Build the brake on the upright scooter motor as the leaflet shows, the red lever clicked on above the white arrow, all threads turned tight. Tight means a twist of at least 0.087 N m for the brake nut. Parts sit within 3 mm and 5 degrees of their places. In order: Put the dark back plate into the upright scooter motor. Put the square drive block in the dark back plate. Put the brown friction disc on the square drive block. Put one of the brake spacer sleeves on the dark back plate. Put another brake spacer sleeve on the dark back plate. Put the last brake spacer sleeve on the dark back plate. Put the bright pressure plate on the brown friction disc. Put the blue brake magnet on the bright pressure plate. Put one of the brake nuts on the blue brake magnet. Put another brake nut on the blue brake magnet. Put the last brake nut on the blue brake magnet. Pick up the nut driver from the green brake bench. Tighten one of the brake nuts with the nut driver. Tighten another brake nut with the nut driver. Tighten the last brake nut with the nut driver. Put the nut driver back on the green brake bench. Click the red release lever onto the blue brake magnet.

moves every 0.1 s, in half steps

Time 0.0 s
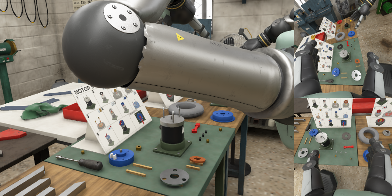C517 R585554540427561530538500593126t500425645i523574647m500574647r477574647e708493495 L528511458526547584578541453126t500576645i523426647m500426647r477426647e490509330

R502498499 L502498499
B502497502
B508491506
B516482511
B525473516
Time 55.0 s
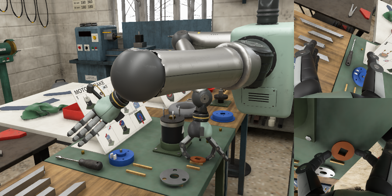C517 R543634487491598482600508494057t500462636i523603629m500537637r477603629e540531565 L447587463425562523520488597126t500576645i523426647m500426647r477426647e497527374

R503504500t500504495m500497497
R501504502t500500502i500499501m500498502r500499501
Rt500501504i500495504m500496503r500496504
Ri500494505r500493506
Rt500504500i500494505m500495499r500493506
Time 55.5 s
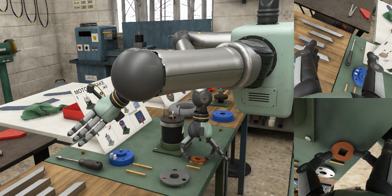C517 R543634487491598482600508494051t500464633i523599633m500533634r477599632e540531565 L447587463425562523520488597126t500576645i523426647m500426647r477426647e497527374

Ri500494505r500494505
Ri500494505r500495504
hold
hold
hold
R503502500
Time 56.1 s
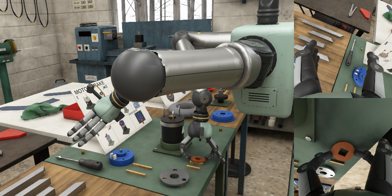C517 R543634487491598482600508494051t500465633i523592638m500533633r477592638e540531565 L447587463425562523520488597126t500576645i523426647m500426647r477426647e497527374

R503494500
R503484500
R503476500t500503498m500494498r500499501
R503470500
R501456502503498500500
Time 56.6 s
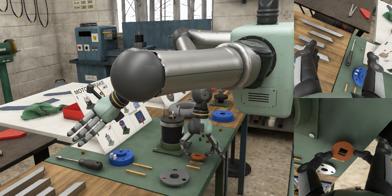C517 R543630487491598482600508494050t500465632i523591638m500533633r477591639e540528565 L447587463425562523520488597126t500576645i523426647m500426647r477426647e497527374

R501442502504498499500e505448496
R500426503506498498500e509434495
R497410505506498498500e517426501
R493402511506496498500e525424511
R492400515506496495500
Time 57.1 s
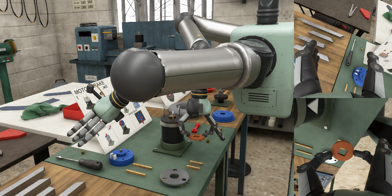C517 R542609488493599487600507497050t500465632i523591638m500532633r477591639e544510565 L447587463425562523520488597126t500576645i523426647m500426647r477426647e497527374

R487404524506498495500
R480406532507498496500
R474418543507496496500
R466432553507496496500
R456452566506496495500e546456529
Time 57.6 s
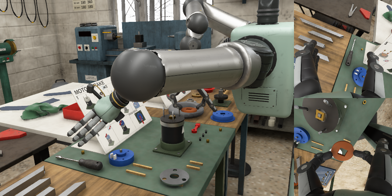C517 R536587497497600492600503500050t500465632i523591639m500532633r477591639e555495573 L447587463425562523520488597126t500576645i523426647m500426647r477426647e497527374

R451476576505498496500e545458522
R453502574506498498500
R459520569506498498500
R472530547506498498500
R482530531504498499500
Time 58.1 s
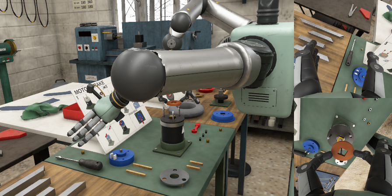C517 R523586516501600498600499503050t500465632i523591639m500533633r477591639e560491578 L447587463425562523520488597126t500576645i523426647m500426647r477426647e497527374

R493516514
hold
R506498500
R504500502501500502500
R503500500
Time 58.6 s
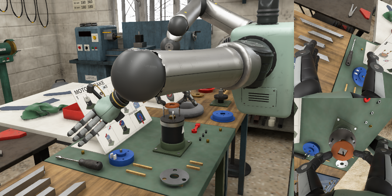C517 R522589518501600499600499504050t500465632i523591639m500533633r477591639e560493578 L447587463425562523520488597126t500576645i523426647m500426647r477426647e497527374

R503500500
R502510499500500503500
R502522499501500504500
R502530499
R503532500
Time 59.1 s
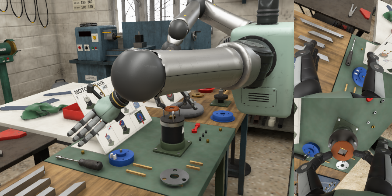C517 R522593518499600500600501504050t500465632i523591639m500533633r477591639e558495578 L447587463425562523520488597126t500576645i523426647m500426647r477426647e497527374

R503530500
R503526500
R503516500
hold
hold
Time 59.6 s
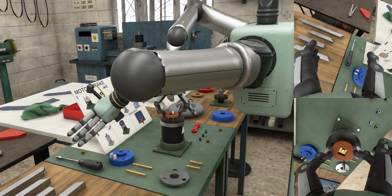C517 R522599517499600500600501504050t500465632i523591639m500533633r477591639e556498578 L447587463425562523520488597126t500576645i523426647m500426647r477426647e497527374

hold
R504498502
R505498503500498500500
hold
hold
R503498500
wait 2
R503502500
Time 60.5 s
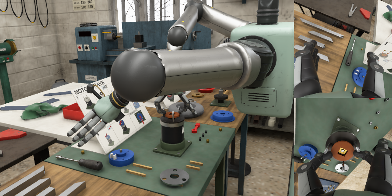C517 R522599518499600500600501505050t500465632i523591639m500533633r477591639e556498578 L447587463425562523520488597126t500576645i523426647m500426647r477426647e497527374

R503506500500502500500
R503510500
R503512500
hold
hold
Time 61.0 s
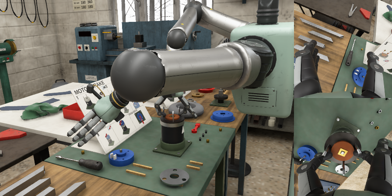C517 R522601518499600500600501504050t500465632i523591639m500533633r477591639e555500578 L447587463425562523520488597126t500576645i523426647m500426647r477426647e497527374

hold
Rt500502500m500497499
Rt500499500m500499500
Rt500499501m500501501
Rm500501502
Rt500498503i500503498m500503504r500503498
R503500500i500506495m500503503r500507495
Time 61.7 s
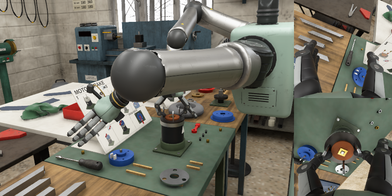C517 R522601518499600500600501504053t500463633i523592638m500534635r477591638e555500578 L447587463425562523520488597126t500576645i523426647m500426647r477426647e497527374

Ri500508493
Ri500507494m500501501
R503490500i500508494m500501501r500504497e502488493
R503472500r500504497
R503458500t500499500i500504497r500504496
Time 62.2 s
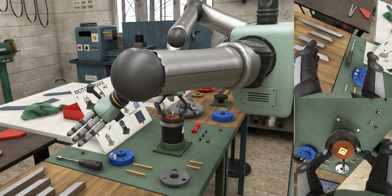C517 R522599518499600500600501504057t500462635i523599632m500537637r477598633e556497577 L447587463425562523520488597126t500576645i523426647m500426647r477426647e497527374

R503448500i500503497r500504496
R504450502
R501456502i500502498r500504496
R501472502i500504496
R503488500i500504496
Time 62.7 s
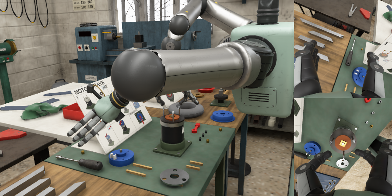C517 R522587518499600500600501504058t500461636i523600632m500537637r477598633e560491578 L447587463425562523520488597126t500576645i523426647m500426647r477426647e497527374

Rr500507494
hold
Rr500504496
Rr500501499
hold
